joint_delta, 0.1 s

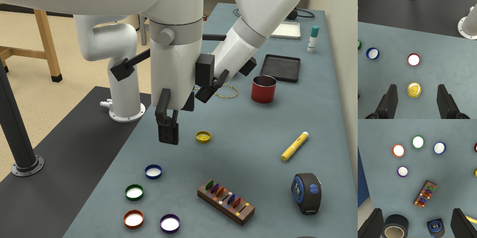R joints 54 -18 -15 117 -5 80 -140, 378 -102 221, 0 0 -100, 0 100 0, 89. L joints 48 2 -29 111 19 97 -154, 374 139 149, -54 -14 -83, -20 98 -4, 56. Camera 514 -540 552, -24 78 -58, 96 28 -1

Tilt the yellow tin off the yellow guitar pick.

R500500499500500500499500 L467601489474573541459500
